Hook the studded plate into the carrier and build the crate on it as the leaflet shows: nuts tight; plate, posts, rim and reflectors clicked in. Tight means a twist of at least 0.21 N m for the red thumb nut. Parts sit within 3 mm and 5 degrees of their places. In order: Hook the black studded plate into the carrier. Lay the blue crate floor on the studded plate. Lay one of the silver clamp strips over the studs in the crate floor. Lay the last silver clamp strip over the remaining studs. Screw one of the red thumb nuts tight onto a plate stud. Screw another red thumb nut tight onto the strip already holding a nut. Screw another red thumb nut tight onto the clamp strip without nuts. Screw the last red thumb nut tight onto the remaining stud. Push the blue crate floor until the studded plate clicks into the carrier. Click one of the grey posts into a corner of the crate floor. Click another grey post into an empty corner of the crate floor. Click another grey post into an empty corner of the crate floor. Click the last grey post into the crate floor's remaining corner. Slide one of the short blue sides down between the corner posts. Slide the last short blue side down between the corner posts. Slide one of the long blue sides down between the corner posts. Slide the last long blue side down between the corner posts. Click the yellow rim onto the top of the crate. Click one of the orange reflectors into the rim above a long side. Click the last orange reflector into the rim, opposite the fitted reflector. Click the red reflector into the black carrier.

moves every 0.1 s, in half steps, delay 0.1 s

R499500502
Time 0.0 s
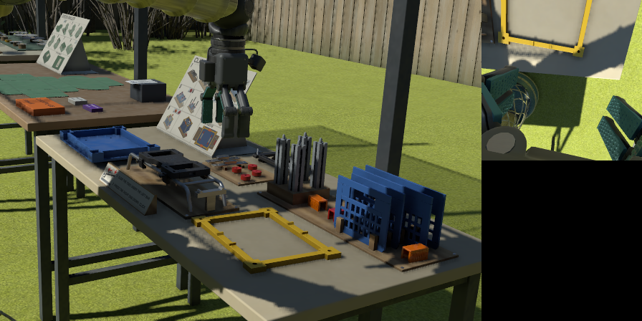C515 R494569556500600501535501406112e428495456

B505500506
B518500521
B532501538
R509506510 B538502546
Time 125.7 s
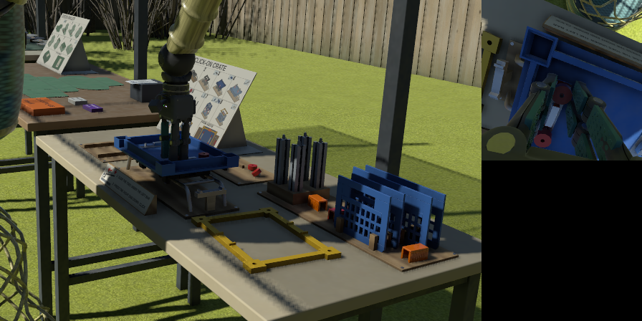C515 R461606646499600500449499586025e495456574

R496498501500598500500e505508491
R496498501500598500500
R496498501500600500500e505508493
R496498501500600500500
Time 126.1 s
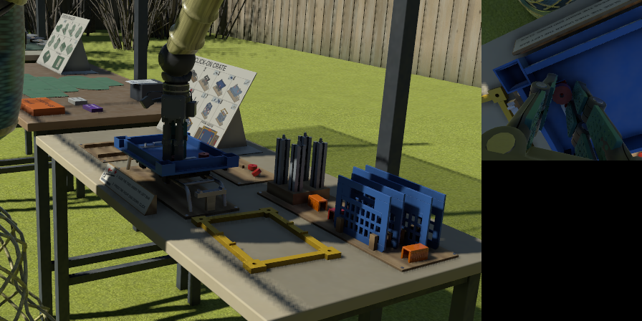C515 R461606646499600500521500598025e495458572

R497498503500598500500e503508491
R497498503500598500500
R497498503502600501500e503510491
R497498503502600501500
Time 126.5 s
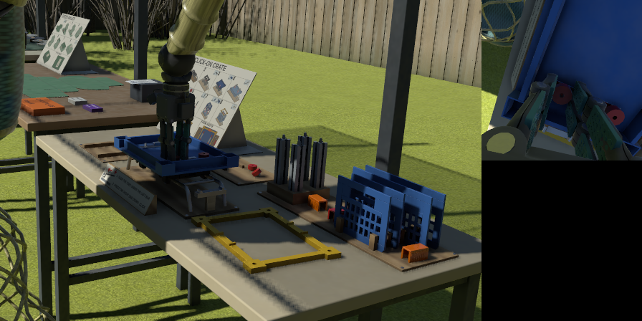C515 R461606646499600500582501557025e496459571

R497498503502598501500e504510489
R497498503502598501500e505514487
R497498503500600500500e506512489
R497498503500598500500
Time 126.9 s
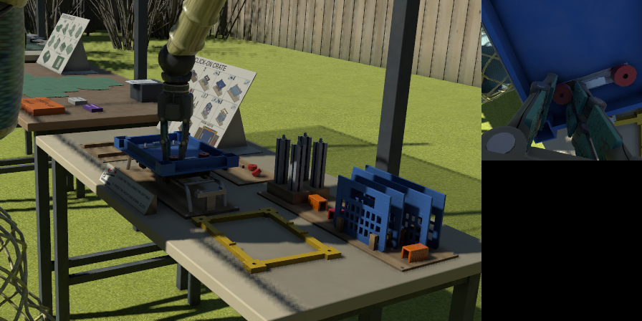C515 R461606646499600500599501485025e497461569

R497498503500598500500e505510491
R499498504500600500500
R499498504500600500500e503512491
R499498504500598500500
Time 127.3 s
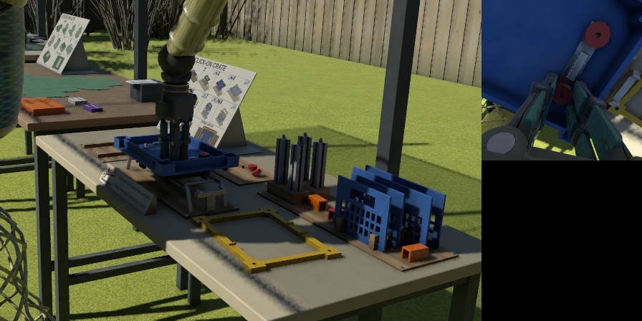C515 R461606646499600500562501422025e498463567

R499498504500600500500e503512491
R499498504500600500500
R499498504501600498500e505512491
R500500500500484500500
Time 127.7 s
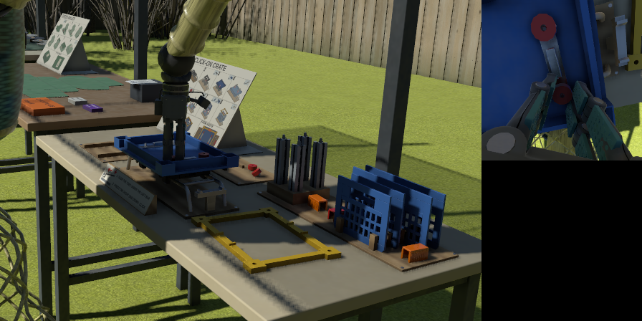C515 R461606646499600500493500400025e499465565

hold
hold
R497500501
hold
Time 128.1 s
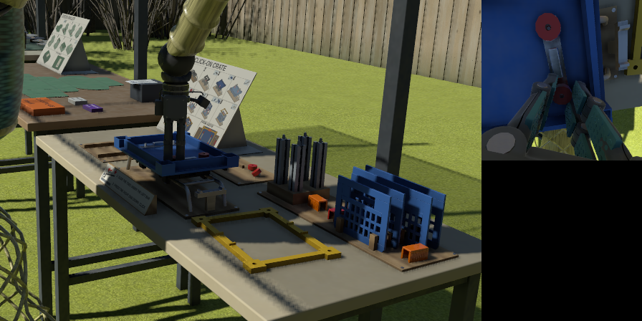C515 R461606646499600500509500400023e499465566

R497500501500504500500
R497500501500532500500e503508492
R497500501500558500500
R497500501499546502500
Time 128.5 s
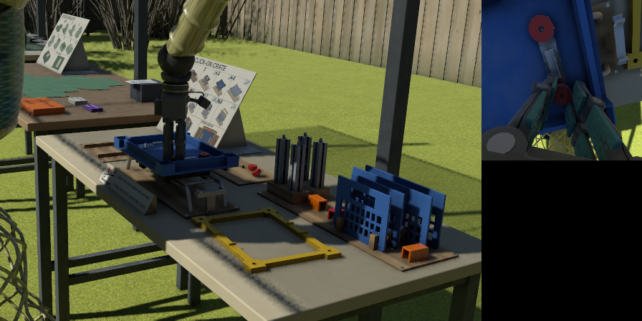C515 R461606646499600500494500400023e499465565

hold
hold
R499500502500500500500
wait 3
R499500502500500500510
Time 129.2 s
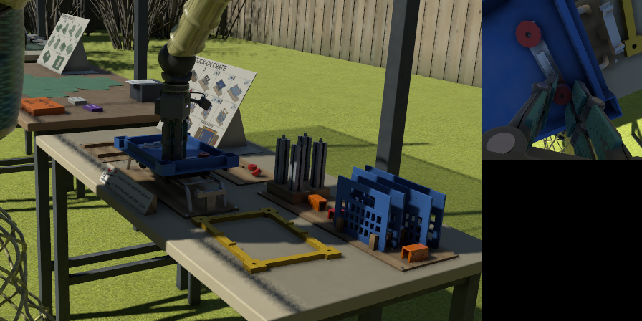C515 R461606646499600500481500402023e499466565

R499500502500500500508
hold
R498500499
R498498499
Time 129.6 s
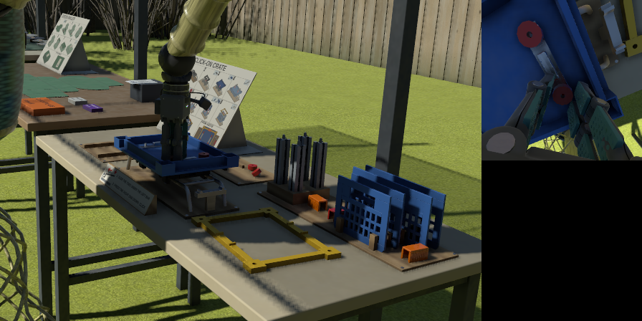C515 R461606646499600500481500402031e499466565

R502474501500494500500
R504444506500482500507e487464476
R512436515500472500500e487464478
R521444525500466500500e488470487
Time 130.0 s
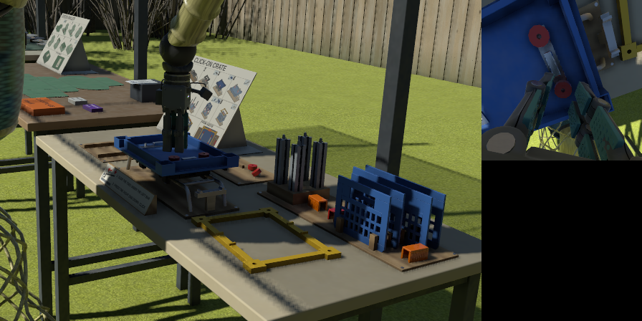C515 R462598647499600500490500400038e497462563

R534460536500462500500e494484500
R540474542498462499500e500500511
R546486550498464499500
R552494557500462500500
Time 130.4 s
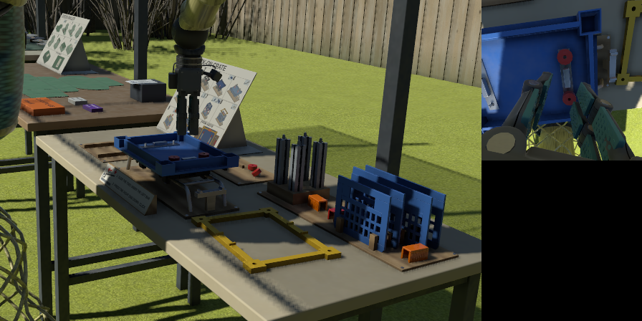C515 R469590655499600499518499402038e496458562

R555496560500462500500e509522529
R556498558500464500500e509526529
R553500555500464500500e508524531
R548500551501462498500e507524528
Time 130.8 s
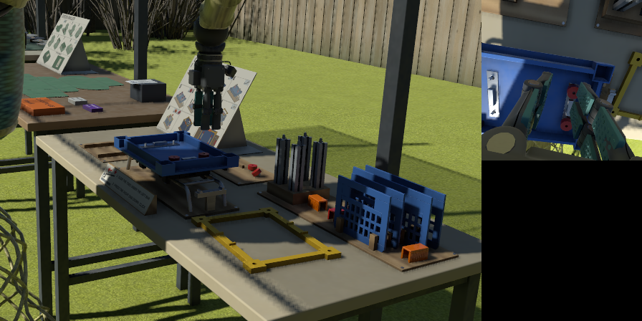C515 R481589668498600499545500411038e497462569

R549504554501468498500e507526532
R558508559501474498500e507530541
R554516558501474498500e507534541
R544526548500472500500
